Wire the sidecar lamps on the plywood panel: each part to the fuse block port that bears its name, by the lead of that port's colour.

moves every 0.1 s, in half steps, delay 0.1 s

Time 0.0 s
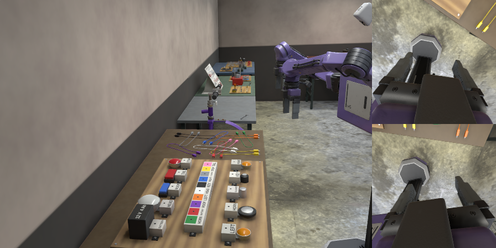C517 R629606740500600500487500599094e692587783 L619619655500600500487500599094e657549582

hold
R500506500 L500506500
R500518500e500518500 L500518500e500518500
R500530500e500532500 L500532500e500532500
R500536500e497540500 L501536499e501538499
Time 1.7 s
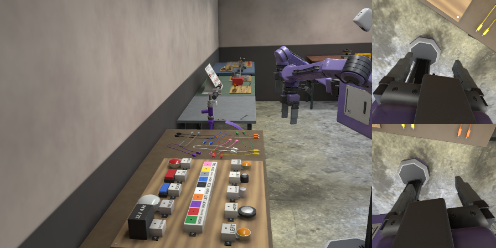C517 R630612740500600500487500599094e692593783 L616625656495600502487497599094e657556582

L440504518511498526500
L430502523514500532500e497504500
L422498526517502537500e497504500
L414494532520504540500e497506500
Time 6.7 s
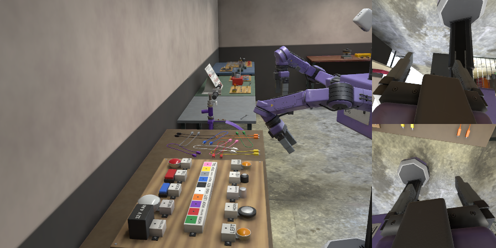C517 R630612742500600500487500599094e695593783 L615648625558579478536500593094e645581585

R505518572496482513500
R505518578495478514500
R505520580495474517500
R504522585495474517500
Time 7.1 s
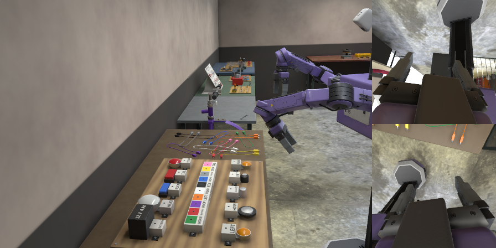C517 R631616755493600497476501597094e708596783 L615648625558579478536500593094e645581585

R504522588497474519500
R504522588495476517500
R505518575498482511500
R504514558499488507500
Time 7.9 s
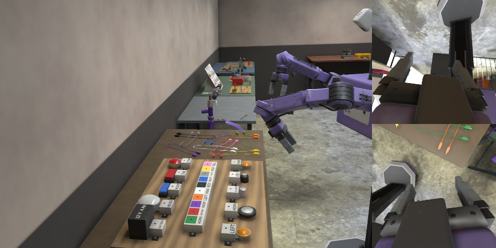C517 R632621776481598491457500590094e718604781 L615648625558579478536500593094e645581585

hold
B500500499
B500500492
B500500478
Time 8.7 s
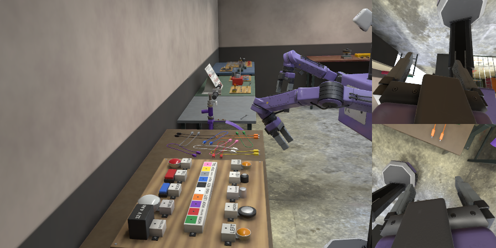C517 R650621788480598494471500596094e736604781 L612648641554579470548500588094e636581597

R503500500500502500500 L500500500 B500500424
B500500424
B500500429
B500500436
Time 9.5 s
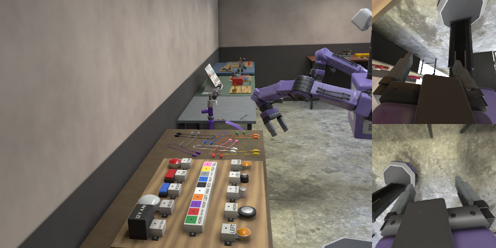C517 R699621805479598501504500600094e777604770 L615648678541579454574500567094e623581629

R494500497500498500500 B507500500
B516500501
B526500501
B535500501
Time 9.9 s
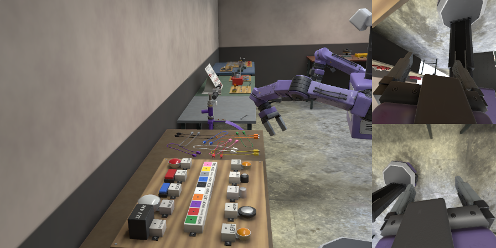C517 R692621807479598501503500600094e772604772 L608647680541579455574500567094e618581631

B543500501
B551500500
B558500500
B564500500
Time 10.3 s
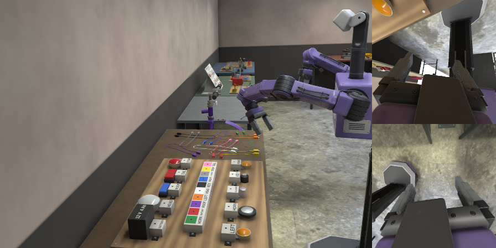C517 R675621813479598501503500600094e753604779 L591647686541579455574500567094e599581637

L497502500 B569500500
B572500500
B574500500
B576500501
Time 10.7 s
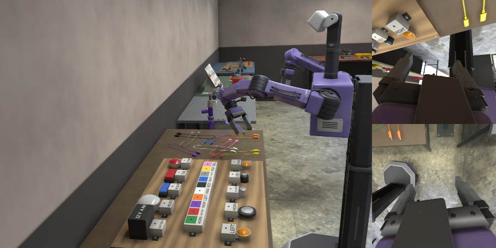C517 R647621823479598500503500600094e726604788 L564648696541579455574500567094e573581647

B576500501
B574500500
B571500500
B568500500
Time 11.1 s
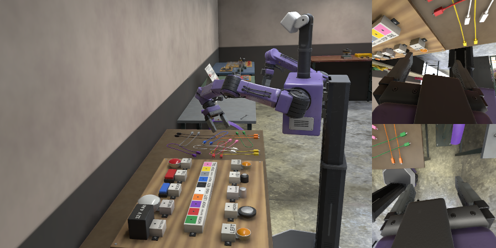C517 R618622833479598500503500600094e698604799 L535648706542579455574500567094e544581657

B563500501
B557500500
B550500500
B543500500
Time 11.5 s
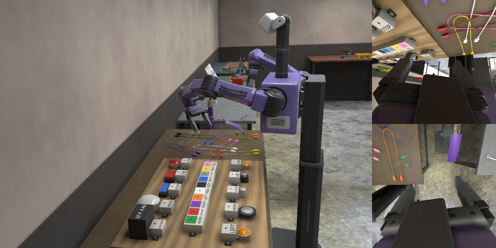C517 R596622841479598500503500600094e676604806 L513648713542579455574500567094e522581664

B534500500
B525500500
B515500500
hold
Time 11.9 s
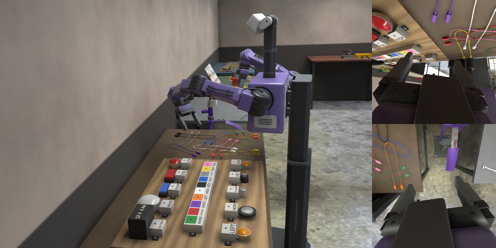C517 R585622845479598500503500600094e665604810 L502648717542579455574500567094e511581668

hold
hold
hold
hold
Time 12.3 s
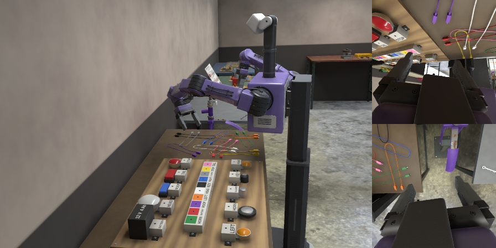C517 R586621844479598501503500600094e665604810 L503648717541579455574500567094e511581668

R496502499
R493506493 L498498496
R484514485501496499500 L499494489
R463532469510480492500 L493486475506500497500
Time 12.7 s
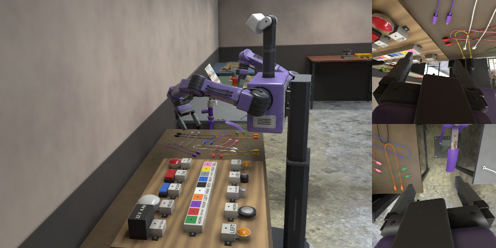C517 R585622843479598501502500600094e665604810 L502647716542579455574500567094e511580667

R444548455516464485500 L487480461511498494500
R437552451523448478500 L482472448524496489500
R444548455527442473500 L480470441538494485500e474492377
R451542461530436473500 L479466440550496489500e477504352
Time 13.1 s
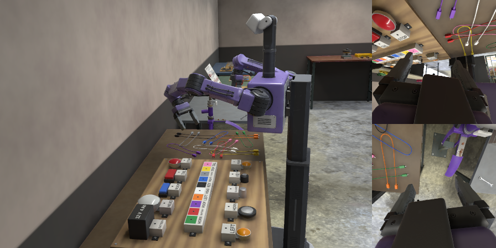C517 R575631836490599508475489596094e658603815 L500643709547581466572487568094e508577653

R456540465530436473500 L480466441558500493500
R455538467530434473500 L477464442558504501500
R455538470530436473500 L476464440557506511500
R453538468530436473500 L470464438552508523500
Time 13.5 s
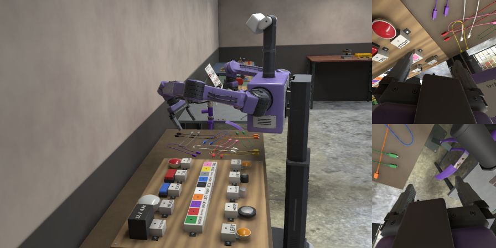C517 R566638830500597525436481575094e649601821 L496637698547588496573464558094e507580626

R453538468530436473500 L467462432548512533500e542524362
R452536467530436473500 L465460428539516543500e551526373
R452538467530434473500 L462460425531516549500
R449536467530436473500 L462460425520516553500
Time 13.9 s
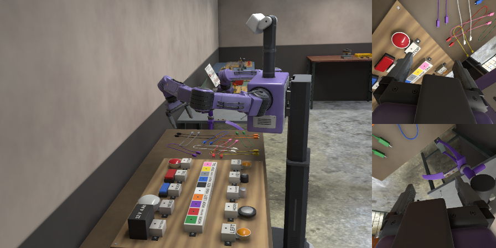C517 R558645824503590543410484540094e636598826 L490630685524595518586470541094e515584602

R446540467530436473500 L461460424510514552500
R437546462527440473500 L465464428501508544500
R433550455524446476500 L468468434496500534500
R441544458516464485500 L478476450495496520500
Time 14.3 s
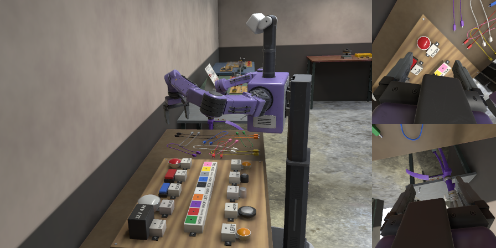C517 R547653818498581559400497501094e619598829 L483623672498598521593495535094e525585589

R455534467508480494500 L486484465496494510500
R475520483 L495490485
R491508492500498500500 L498496496499498501500
hold
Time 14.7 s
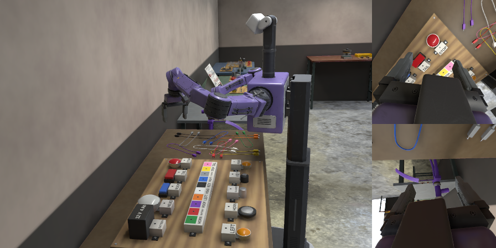C517 R541658813495579561400500492094e610598828 L481621668492598519593500538094e527585587

hold
R500500500
B499500500
B492500500
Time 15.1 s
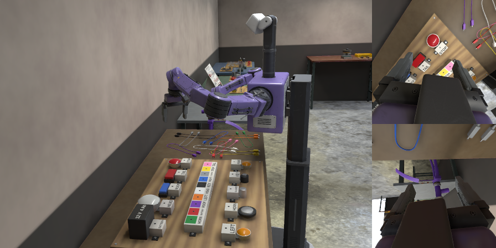C517 R541658813495579561400500492094e610598828 L481621668492598519593500538094e527585587

B479500500
B464500500
B451500500
B441500500
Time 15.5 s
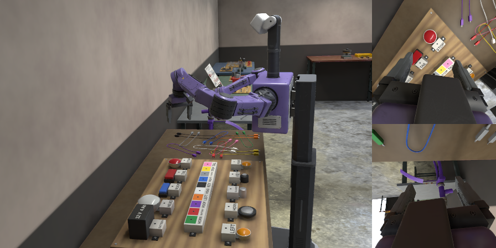C517 R552658809496579561400500493094e622598824 L492622664493598519593500538094e539585583

B436500499
B436500499
L500500500 B440500499
B447500500
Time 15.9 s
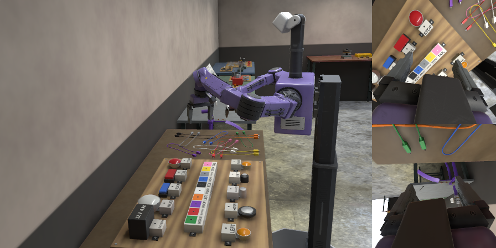C517 R577658801495579562400500493094e646598816 L517621656492598519593500538094e563585575

B458500500
B472500500
B487500500
hold
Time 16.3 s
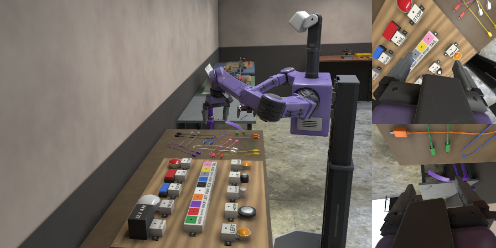C517 R590657796495579562400500493094e658598811 L530621651492598519593500538094e575586570

hold
hold
hold
hold
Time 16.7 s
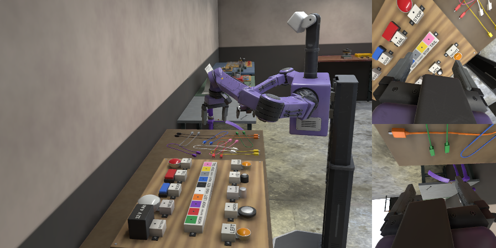C517 R589658797496579561400500493094e658598811 L529621652492598519593500538094e575585570

R501508501501500501460
R496522504506500500460
R492546512521500500460
R491566516537500504477
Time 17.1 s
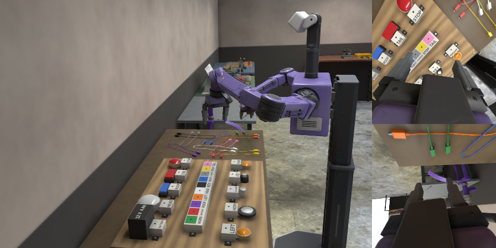C517 R588661797496576565400500493046e656599811 L529621652492598519593500538094e575585570

R492584517548500506500
R494592516547500505500e423548478
R493584510533500503500e438546479
R496568504e464540483
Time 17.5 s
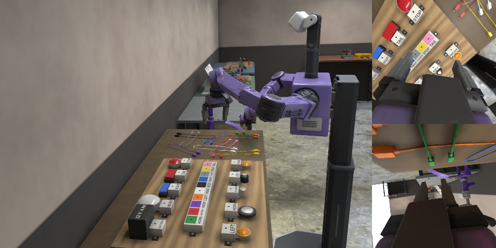C517 R587677800495556583400500493032e642607808 L529621651492598519593500538094e575586570

R500542500e484522491
R501522499e497512497
R501508499e500502500
Re500500500
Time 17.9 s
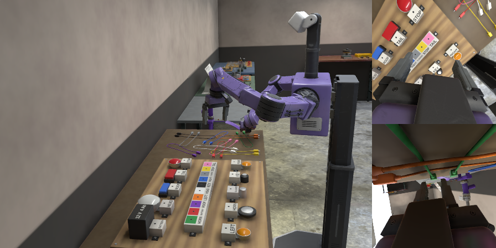C517 R587682800494554584400500493032e640610807 L529621651492598519593500538094e575586570

hold
hold
hold
R500512500500498500495
R499522501500496500500
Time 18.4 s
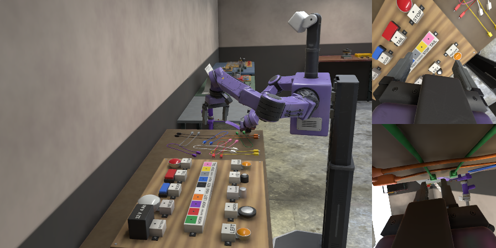C517 R587682800494555584400500493032e640610806 L529621651492598519593500538094e575585570

R499522501
hold
hold
hold
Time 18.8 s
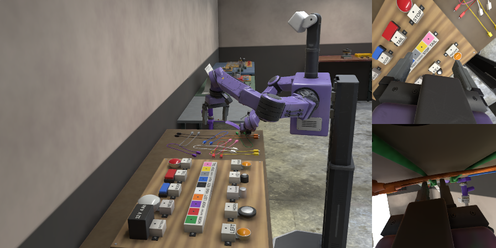C517 R587686801493555584400500491027e640611806 L529621651492598519593500538094e575585570

R500500500500500500473
R500500500
hold
hold
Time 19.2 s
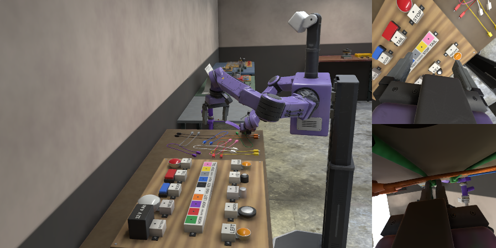C517 R587686801493554584400500491012e640611806 L529621651492598519593500538094e575585570

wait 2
R500480500497500506500
R500456500495500512500
R500412500491502522500
R503382500486504530500e581456527
R506364497476512541500
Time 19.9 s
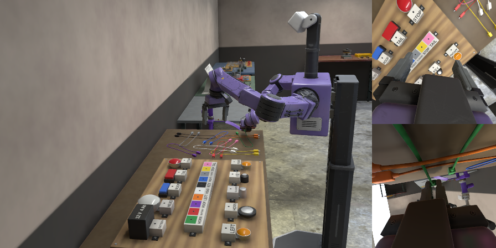C517 R587676800488557581401491492012e648605809 L529621651492598519593500538094e575585570

R507368493467518545500
R507384490457526547500
R504402487451530545500
R503416484447532544500
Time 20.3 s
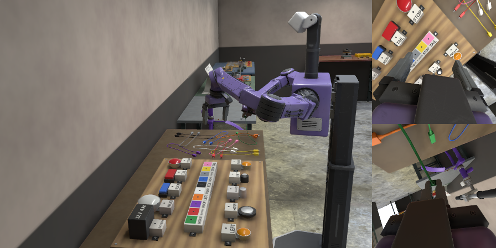C517 R588653799479569570407464508012e665598812 L529621651492598519593500538094e575586570

R501424482445532542500
R499426477443532542500
R496426475443530542500
R494424471441528541500
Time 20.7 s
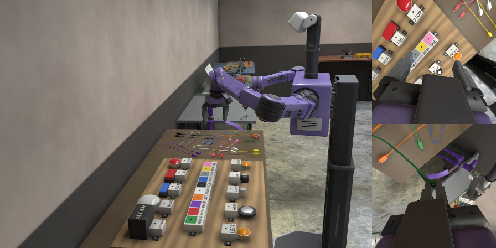C517 R588638795469584546427449545012e678597810 L529621651492598519593500538094e575586570

R491424468441526538500
R490424467439526537500
R488422465438526536500
R487420464437526534500
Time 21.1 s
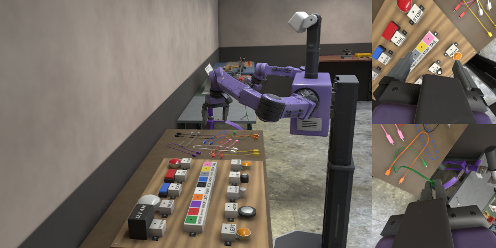C517 R586626790456587523446454570012e687598808 L529621651492598519593500538094e575586570

R485416462435524533500
R485414462432522530500
R485410460432520527500
R485398457432520525500
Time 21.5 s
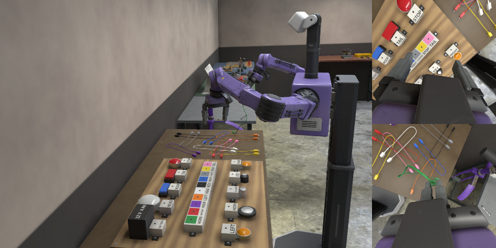C517 R584611783441580497465478591012e691599807 L529621651492598519593500538094e575586570

R484386455437516521500
R478374461458510519500
R470370467484504518500
R449370464504500514500
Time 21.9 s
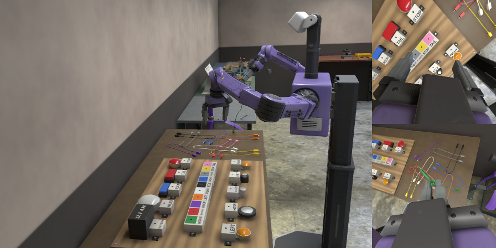C517 R581590776430567478475506597012e686596808 L529621652492598519593500538094e575586570

R424372455512498511500e385416514
R397378441
R378384432 L497502500
R369388427 L496504504
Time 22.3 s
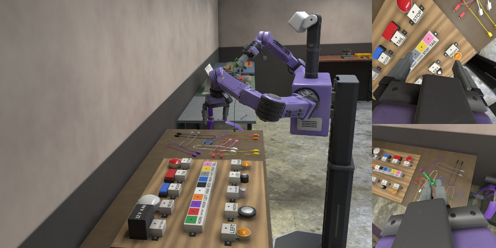C517 R567567768427565480474501597012e663579809 L529621652492598519593500538094e575585570

R368390426 L492508515499504499500
R365404423e360412422 L482516532493514502500
R358430422e370432411 L473524551490526505500
R349494419e378466417 L463528561489540512500
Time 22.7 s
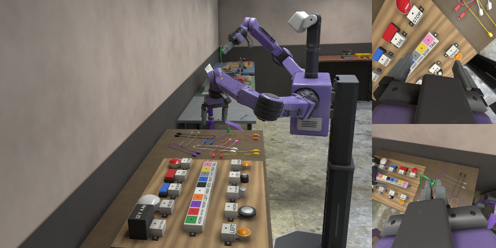C517 R543548754427565480474501597012e638562796 L527623655493598517594501533094e570584575

R343558420e390498427 L462528563490550517500
R345606418e398524437 L465524557493558523500
R352626419e402538438 L470520551494560524500
R362634417e408544432 L472518545494560524500
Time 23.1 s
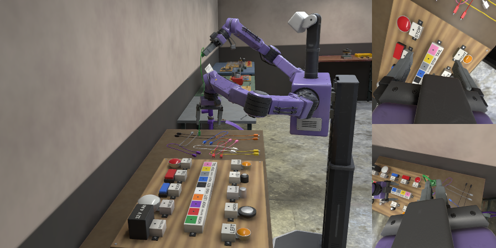C517 R513560738427565480474501597012e619564783 L520628667486598514599514498094e564585584

R380640415501500501500e416548432 L474518544493560526500
R444632416503500500500e452540464 L474518544493558526500
R515620421503498497500e489528506 L472518545493558526500
R579602431504496496500e519514539 L475516545490558526500
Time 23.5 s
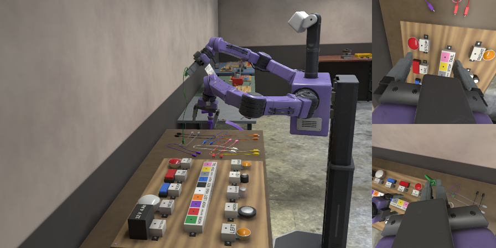C517 R498581724427565480474500597012e609570776 L515632673478596516590526466094e560588589

R610588441502496491500e530502544 L478514545489558527500
R623584442504496490500e532496540 L477514546487556526500
R623586442504496487500e528494531 L472518542487556526500
R622590440505494486500e522494523 L471518541486554528500
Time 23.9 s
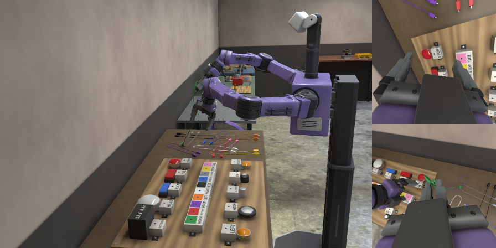C517 R517596712430568480472500596012e614570783 L511634682470593519567535435094e557591594

R622592440505494486500e516496515 L472518542483556528500
R625594443505494486500e510496507 L475516542482554529500
R625594443504494487500e503496500 L477516544480554528500
R622596446504494487500e495496493 L475516542479552529500
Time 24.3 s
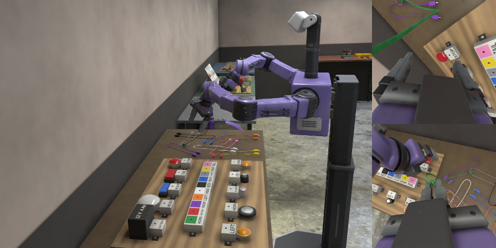C517 R539613702436574479469500595012e617569785 L506638689461590521535535413094e555594600

R621598445505494488500e485498484 L472516542479552529500
R612606448505496488500e475504474 L474518541476552529500
R598614454505496488500e464516468 L474516541475552531500
R561626472502496491500e459540471 L471518547472550531500
